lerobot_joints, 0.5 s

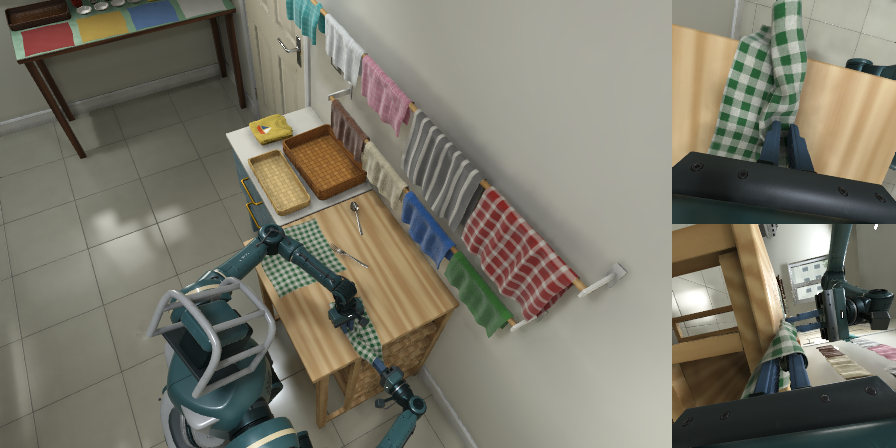R joints 43 30 -58 60 148 -76 162, 481 -65 5, -17 99 0, -2 0 100, 13. L joints 81 29 -90 98 85 -77 -22, 455 55 25, 1 -18 -98, -100 1 -1, 12. Torso joints 297. Base. Camera 72 -460 1510, 30 50 -81, 88 -48 3
{"right_j1.pos": 43.3, "right_j2.pos": 30.1, "right_j3.pos": -58.3, "right_j4.pos": 59.9, "right_j5.pos": 147.6, "right_j6.pos": -76.5, "right_j7.pos": 162.4, "right_grip.pos": 12, "left_j1.pos": 81.0, "left_j2.pos": 29.5, "left_j3.pos": -89.9, "left_j4.pos": 98.1, "left_j5.pos": 84.8, "left_j6.pos": -77.1, "left_j7.pos": -22.0, "left_grip.pos": 11, "t1.pos": 297.4, "forward.pos": 0.0, "left.pos": 0.0, "turn_left.pos": 0.0}

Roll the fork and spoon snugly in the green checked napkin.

{"right_j1.pos": 43.6, "right_j2.pos": 30.3, "right_j3.pos": -59.0, "right_j4.pos": 59.8, "right_j5.pos": 148.3, "right_j6.pos": -76.4, "right_j7.pos": 162.1, "right_grip.pos": 12, "left_j1.pos": 80.8, "left_j2.pos": 29.4, "left_j3.pos": -90.1, "left_j4.pos": 98.0, "left_j5.pos": 84.6, "left_j6.pos": -76.9, "left_j7.pos": -22.0, "left_grip.pos": 11, "t1.pos": 297.3, "forward.pos": -0.2, "left.pos": 0.0, "turn_left.pos": 0.0}
